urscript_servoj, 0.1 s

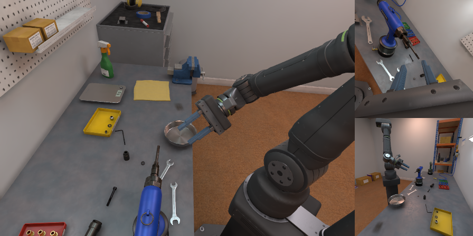R joints 11 -1 138 71 67 -3, 280 148 269, 22 85 -49, 70 21 68, 41. Camera 17 471 697, 52 -54 -66, -68 -73 7
servoj([0.1885, -0.0193, 2.4053, 1.2475, 1.1663, -0.0518])
rq_move(159)

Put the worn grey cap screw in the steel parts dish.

servoj([-0.0241, -0.0349, 2.3154, 1.1105, 1.0479, 0.0432])
